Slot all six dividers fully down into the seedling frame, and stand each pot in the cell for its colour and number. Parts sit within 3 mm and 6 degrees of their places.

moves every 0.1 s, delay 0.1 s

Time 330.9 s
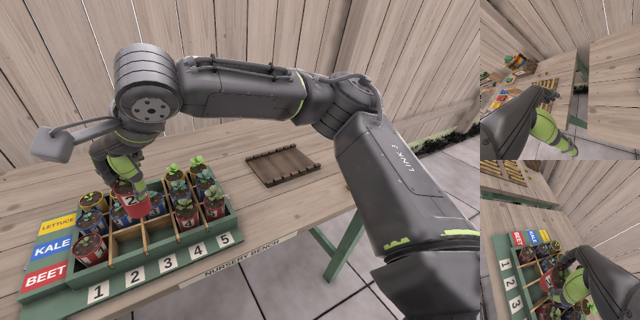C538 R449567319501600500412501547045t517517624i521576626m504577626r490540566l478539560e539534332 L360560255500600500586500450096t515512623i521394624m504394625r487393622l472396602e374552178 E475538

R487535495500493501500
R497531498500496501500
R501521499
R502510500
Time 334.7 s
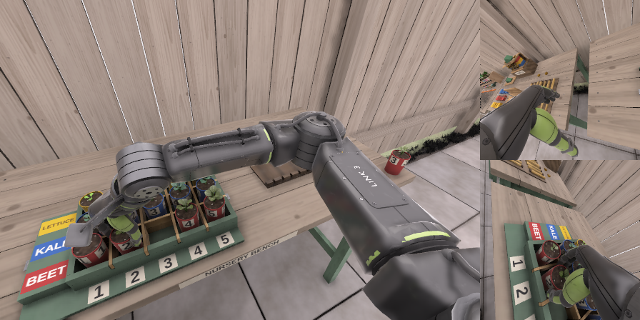C538 R439597314500600500406500535054t517512624i521581626m504581626r490540566l478539560e534551334 L360560255500600500586500450096t515512623i521394624m504394625r487393622l472396602e375552178 E475538

Rt499498500
Ri502501499m501500499
Rt499500500
Rm501500500
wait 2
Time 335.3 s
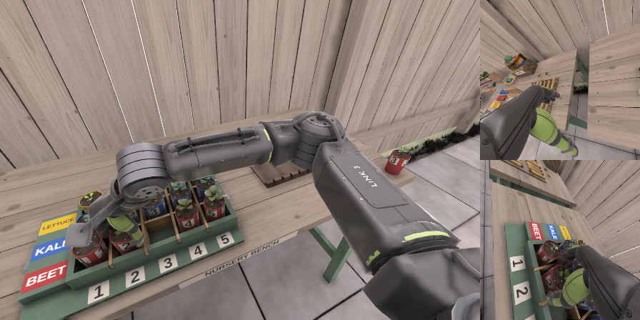C538 R439597314500600500406500535060t515509624i524585625m506584625r490540566l478539560e534551334 L360560255500600500586500450096t515512623i521394624m504394625r487393622l472396602e375552178 E475538

R501490499t500497500i500503500m500503500
R502479500
R504467500t500497500m500503500
R509460502500501500500
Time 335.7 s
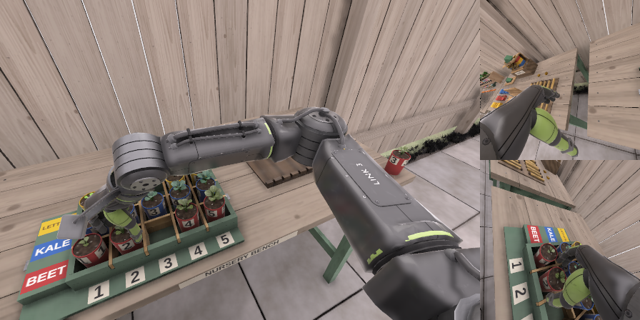C538 R439591314500600500406500535066t515507624i524587625m506587626r490540566l478539560e534549334 L360560255500600500586500450096t515512623i521394624m504394625r487393622l472396602e375552178 E475538

R524465508500504500500e522480501
R540477514500506500500e537487502
R549488518500508501500e546496501
R551496520499509501500e549500498
